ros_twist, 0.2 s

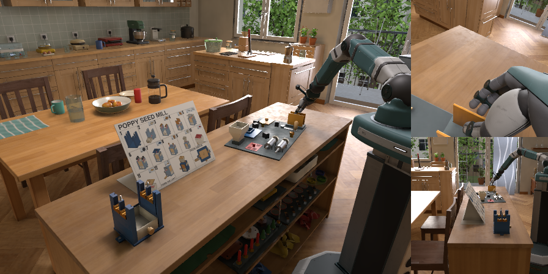R -132 -695 891, 37 -29 -88, -81 -57 -16, 20, tips 15 29 124, 24 64 126, 6 64 125. Base. Camera 1014 595 1474, -36 -84 -42, -92 39 1

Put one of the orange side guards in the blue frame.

twist: {linear: {x: 0.004, y: 0.001, z: -0.020}, angular: {x: 0.00, y: 0.00, z: 0.00}}
gripper: {position: 0.020}
thumb: {thumb_x: 0.000, thumb_y: 0.000, thumb_z: 0.000}
index: {index_x: 0.000, index_y: 0.000, index_z: 0.000}
middle: {middle_x: 0.000, middle_y: 0.000, middle_z: 0.000}
cmd_vel: {linear: {x: 0.000, y: 0.000}, angular: {z: 0.00}}
